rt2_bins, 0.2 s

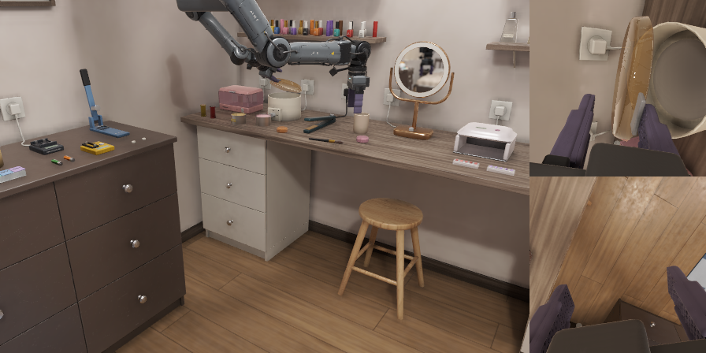R 534 16 209, 0 0 -100, 0 -100 0, 94. L 275 646 233, 54 68 -50, -31 -39 -87, 45. Base. Camera 145 -1602 578, 3 93 -37, 100 -3 0

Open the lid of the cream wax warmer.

0 128 128 128 128 128 128 0 139 142 152 131 126 128 133 128 128 128
